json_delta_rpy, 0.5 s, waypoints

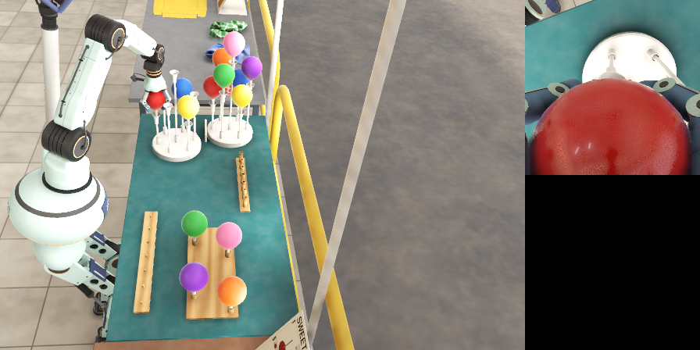R 303 388 232, 0 0 -100, 85 53 0, 51, tips 0 -38 146, 28 14 145, -28 15 145. Base. Camera 161 -1459 1435, 25 72 -65, 96 -26 8

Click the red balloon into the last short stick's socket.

{"arm": {"position": {"x": 0.9, "y": 0.3, "z": -10.1}, "rotation": {"roll": 0.6, "pitch": -1.8, "yaw": 0.0}, "grip": 0.26, "thumb": {"thumb_x": 0.0, "thumb_y": 3.5, "thumb_z": -0.5}, "index": {"index_x": -3.5, "index_y": -1.5, "index_z": -0.5}, "middle": {"middle_x": 3.5, "middle_y": -1.5, "middle_z": -0.5}}, "base": {"forward": 0.1, "left": 0.2, "turn_left": 0.0}}
